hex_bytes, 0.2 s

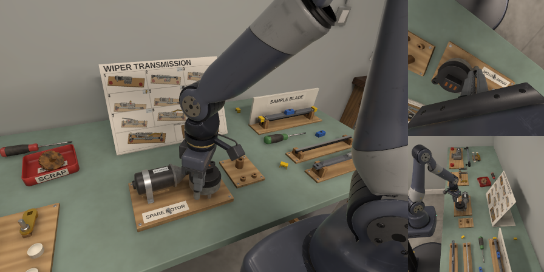R 5 407 393, 0 100 0, -30 0 -95, 8. Base. Camera 1359, 2 56 83, 100 -4 0

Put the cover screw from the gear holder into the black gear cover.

7F8807825800800800FEF800800800
